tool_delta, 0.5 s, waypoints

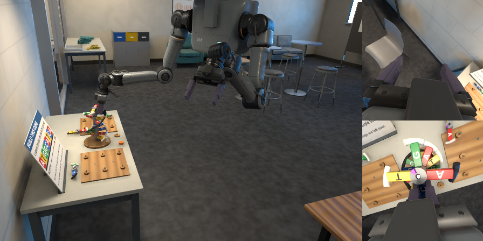R -483 645 1564, -21 98 -4, -17 0 98, 17. L 81 306 898, -35 65 -67, -89 0 46, 94. Base. Camera 854, 1 40 92, 100 -4 0

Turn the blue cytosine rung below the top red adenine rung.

R500503504502500489483 B500500500
